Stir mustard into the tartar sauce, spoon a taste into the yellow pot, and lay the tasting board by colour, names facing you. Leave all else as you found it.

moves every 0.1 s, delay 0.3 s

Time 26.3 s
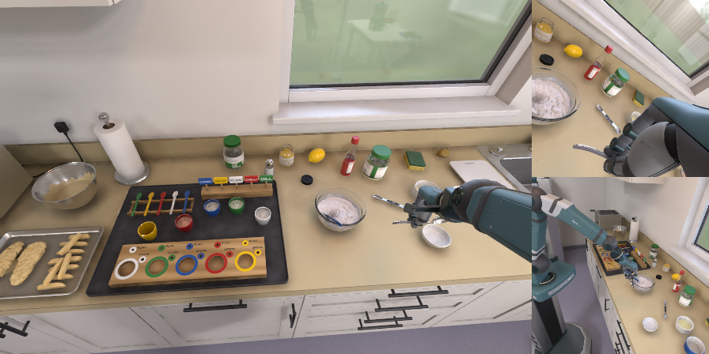C545 R595628342500600501536499593000t514536625i523547624m506552624e561535240 E542545

R546499503500508500500
R538500502500506499500
R523500501
hold
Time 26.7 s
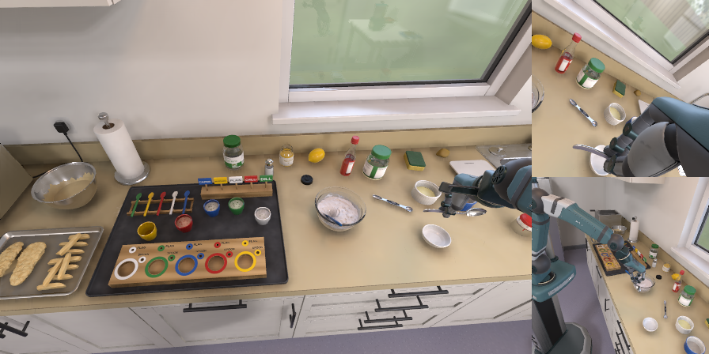C545 R614622344499600500547501588000t514536625i524547624m506552624e565536245 E542545

hold
hold
Rt503513496i499499500
B500500496
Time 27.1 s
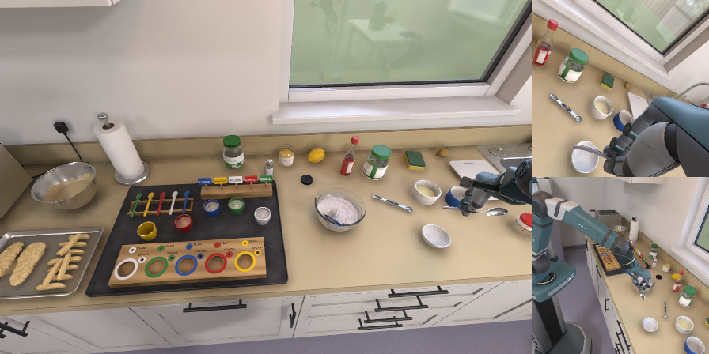C546 R624622345500600500552500586000t514536625i524547624m506552624e569538248 E542545

B500500488
B500500479
R501500499500501500500 B500500470
B500500462
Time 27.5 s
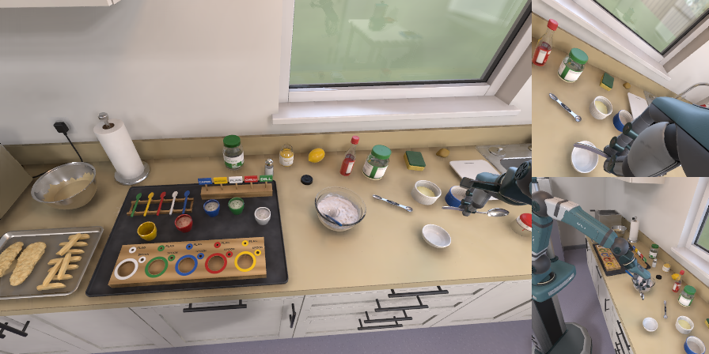C546 R624622345500600500552500586000t515537624i524548625m506552624e569538248 E542545

R501500499 B500500453
B501500446
B501500440
R501500500 B501500433
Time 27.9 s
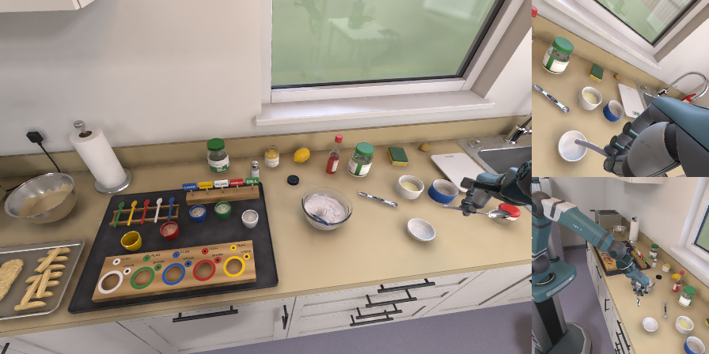C546 R624622345500600500552500585000t515537624i524549625m506552624e569538248 E542545

B500500427
B501500423
B501500420
B501500417
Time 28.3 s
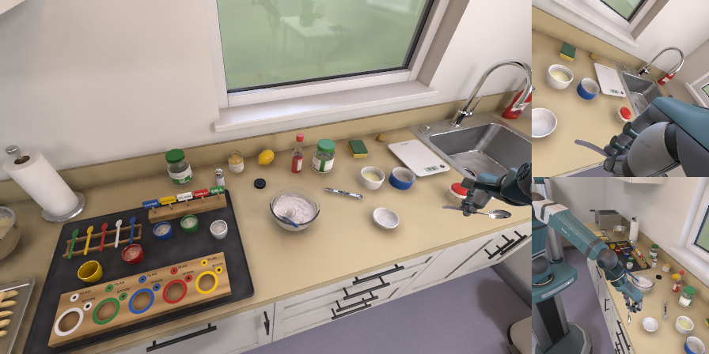C546 R624622344500600500552500585000t515537624i524549625m506552624e569538248 E542545

B501500414
B501500413
R501500499 B501500412
B501500412
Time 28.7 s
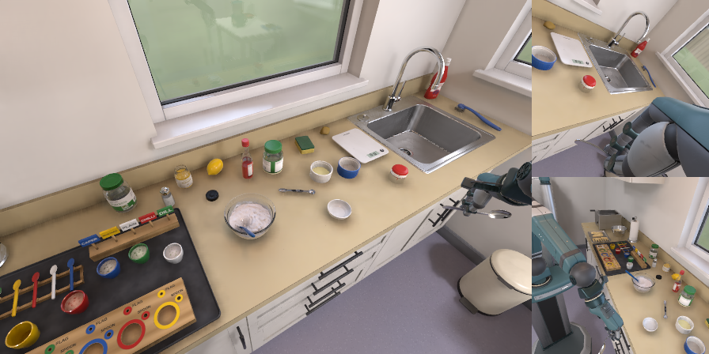C546 R624622344500600500552500585000t515537624i524549625m506552624e569538248 E542545

B501501414
B501501416
Rt501511496i499496498 B501501420
B502501424
